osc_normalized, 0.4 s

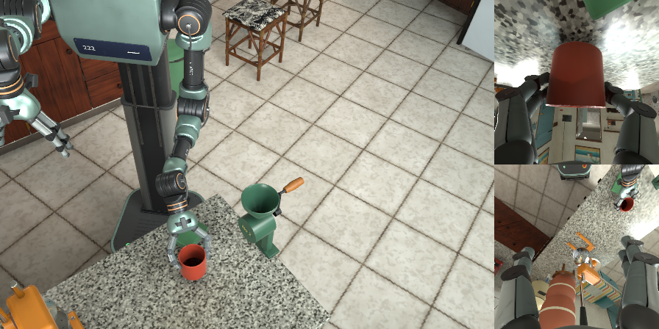R 623 2 1442, 0 0 -100, 0 100 0, 126, tips 0 -75 146, 12 74 147, -12 74 147. L 571 314 951, 63 36 -69, -50 86 0, 72, tips 0 46 145, 12 -44 147, -12 -43 147. Camera 1259 516 2170, -67 -5 -74, -12 99 4

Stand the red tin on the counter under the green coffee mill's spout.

[-0.002, 0.001, -0.001, 0.000, 0.000, 0.000, -1.00, 0.000, 0.000, 0.000, 0.000, 0.000, 0.000, 0.000, 0.000, 0.000, -0.115, 0.335, 0.002, -0.005, -0.007, 0.429, 0.10, 0.000, 0.000, 0.000, 0.000, 0.000, 0.000, 0.000, 0.000, 0.000]
